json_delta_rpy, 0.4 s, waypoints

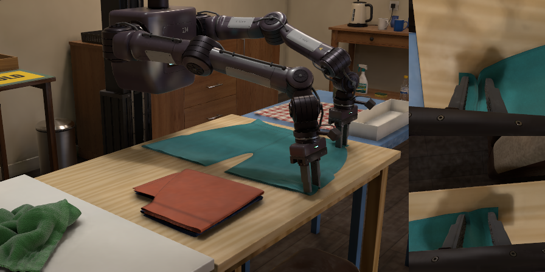R 719 -204 16, 17 -3 -99, -14 -99 0, 35. L 657 185 15, 0 0 -100, -14 -99 -1, 25. Base. Camera 1225 -1476 582, -53 79 -30, 83 55 -1

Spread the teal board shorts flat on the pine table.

{"right": {"position": {"x": 0.6, "y": 6.5, "z": -4.2}, "rotation": {"roll": 0.0, "pitch": -0.1, "yaw": 0.0}, "grip": 0.17}, "left": {"position": {"x": -1.4, "y": -7.9, "z": -3.7}, "rotation": {"roll": -0.2, "pitch": 0.4, "yaw": 0.1}, "grip": 0.17}}
